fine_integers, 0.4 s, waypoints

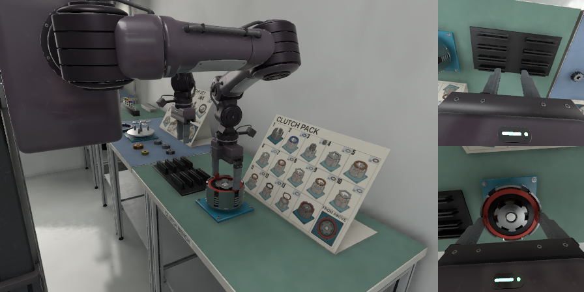R 460 1 101, 0 -1 -100, 1 -100 1, 104. L 441 260 162, 0 0 -100, -1 100 0, 38. Base. Camera -11 -661 495, 52 78 -33, 84 -54 3
45967,131,10075,31348,79,19,10435,44078,26031,16249,215,-31396,77,3843,0,0,0

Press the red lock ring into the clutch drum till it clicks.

45821,156,8760,31345,107,23,9496,44026,26045,16258,214,-31395,74,3843,-20,-7,2
